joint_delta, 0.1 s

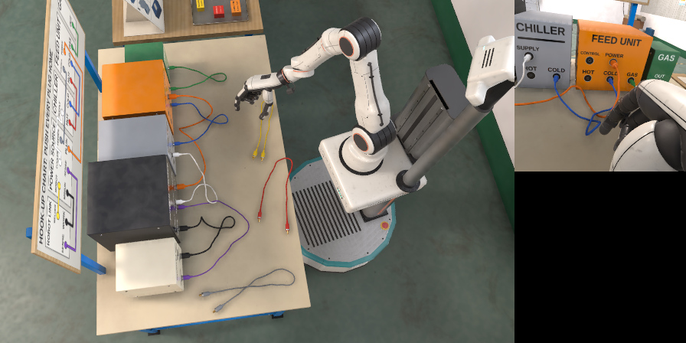R joints 74 26 131 -71 -54 80, 384 -355 96, 39 30 -87, 80 -59 15, 55, tips 21 14 176, 21 119 178, 9 62 105, -14 57 94, -30 56 84. Torso joints 584. Base. Camera 698 502 1683, -15 -35 -93, -94 33 3

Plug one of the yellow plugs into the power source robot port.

R501501499499500501501t500500500i500500500m500500500r500500500l500500500 B516546500
